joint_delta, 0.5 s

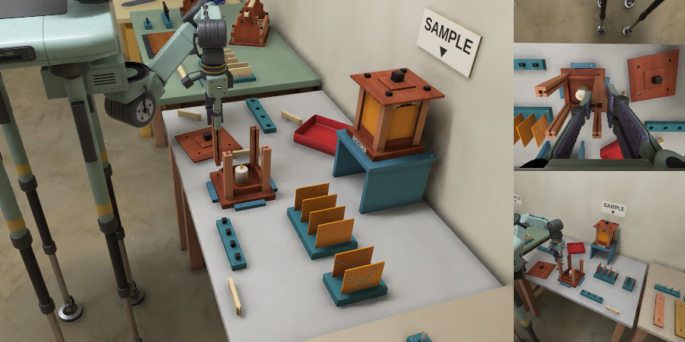R joints -41 114 52 130 -133 -99 -101, 443 -161 205, 1 0 -100, 0 100 0, 21. Torso joints 583. Base. Camera 204 -1265 859, 25 77 -59, 95 -30 2

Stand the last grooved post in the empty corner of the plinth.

R498492508513510508498490 B500500500
